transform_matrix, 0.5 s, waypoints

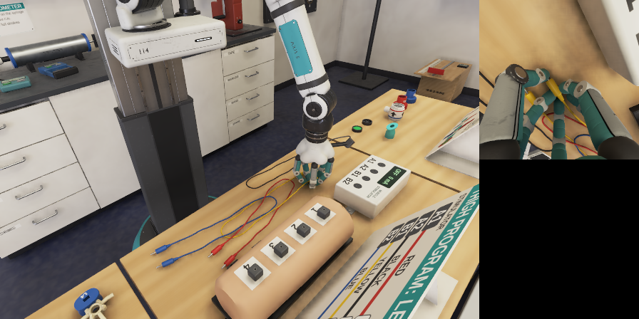R 536 268 16, 0 2 -100, 18 -98 -2, 35, tips 0 -37 148, 11 -2 147, 12 16 147, -12 16 147, -12 -3 148. Base. Camera 1012 -244 581, -71 40 -58, 52 85 -6
matrix: 0.983 0.184 -0.003 0.536 0.184 -0.983 0.023 0.268 0.002 -0.023 -1.000 0.016; gripper: 0.035; thumb: 0.000 -0.037 0.148; index: 0.011 -0.002 0.147; middle: 0.012 0.016 0.147; ring: -0.012 0.016 0.147; little: -0.012 -0.003 0.148
base: 0.000 0.000 0.000

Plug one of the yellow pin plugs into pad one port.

matrix: 0.983 0.186 -0.001 0.536 0.186 -0.983 0.007 0.268 0.000 -0.007 -1.000 0.054; thumb: 0.000 -0.036 0.147; index: 0.005 -0.002 0.144; little: -0.006 -0.003 0.145
